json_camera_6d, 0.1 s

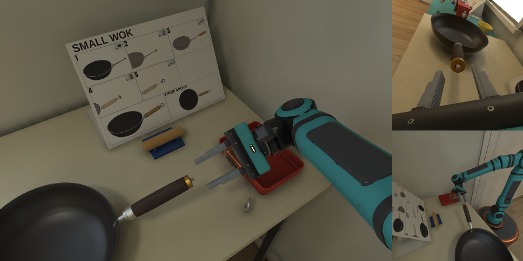R 21 88 608, -88 48 0, -48 -88 5, 46. Camera 657, 3 -67 -74
{"arm": {"position": [0.021, 0.088, 0.608], "rotation": [-0.022, -0.045, -0.999, -0.475, -0.878, 0.050], "gripper": 0.046}}

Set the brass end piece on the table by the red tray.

{"arm": {"position": [0.018, 0.091, 0.608], "rotation": [-0.023, -0.045, -0.999, -0.475, -0.879, 0.051], "gripper": 0.045}}
